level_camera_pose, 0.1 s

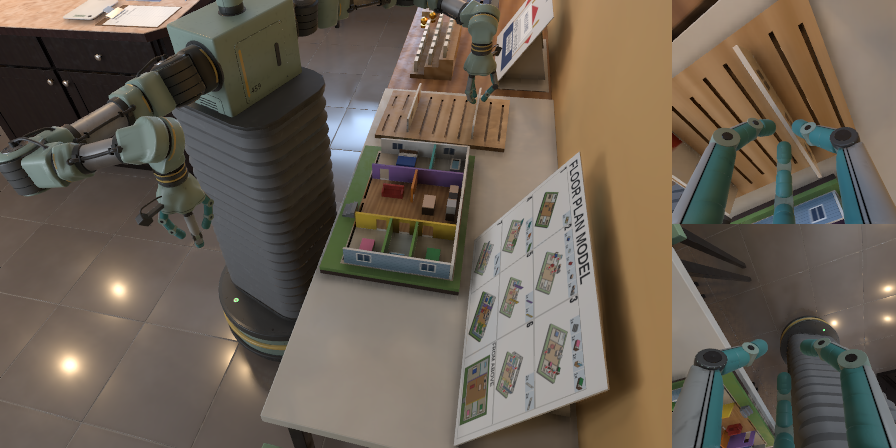R -352 718 723, 0 100 0, -46 0 89, 44, tips 0 -30 147, 26 15 147, -26 15 147. L 382 835 1378, 4 100 -1, 96 -4 -29, 22, tips 0 19 147, 17 -10 147, -16 -9 146. Base. Camera 928, -5 70 71, 100 8 0
R412679431500600500454500589044t500500500i500500500m500500500 L595709595504600499596496471022t500500500i500500500m500500500 B500500500

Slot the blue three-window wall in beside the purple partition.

L595709594504600499596496471022
